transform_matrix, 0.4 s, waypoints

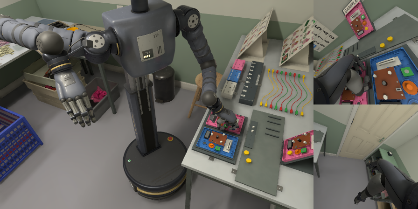R 330 -370 1265, 0 0 -100, 100 0 0, 96, tips 15 -12 123, 21 106 124, 4 106 125, -13 107 122, -28 104 102. L 423 232 851, 0 0 -100, -65 -76 0, 9, tips 18 -30 106, 18 -64 108, 6 -43 74, -10 -41 65, -21 -40 59. Base. Camera 900 -399 1740, -65 33 -68, 51 86 -7
right matrix: 0.000 1.000 -0.001 0.330 1.000 0.000 0.001 -0.370 0.001 -0.001 -1.000 1.265; gripper: 0.096; thumb: 0.015 -0.012 0.123; index: 0.021 0.106 0.124; middle: 0.004 0.106 0.125; ring: -0.013 0.107 0.122; little: -0.028 0.104 0.102
left matrix: 0.759 -0.652 0.003 0.423 -0.652 -0.759 0.000 0.232 0.002 -0.002 -1.000 0.851; gripper: 0.009; thumb: 0.018 -0.030 0.106; index: 0.018 -0.064 0.108; middle: 0.006 -0.043 0.074; ring: -0.010 -0.041 0.065; little: -0.021 -0.040 0.059
base: 0.000 0.000 0.000

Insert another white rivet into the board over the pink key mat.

right matrix: 0.000 1.000 -0.001 0.330 1.000 0.000 0.000 -0.370 0.000 -0.001 -1.000 1.266
left matrix: 0.556 -0.831 -0.004 0.482 -0.831 -0.556 0.001 0.351 -0.003 0.003 -1.000 0.842; middle: 0.006 -0.043 0.075; ring: -0.010 -0.040 0.066
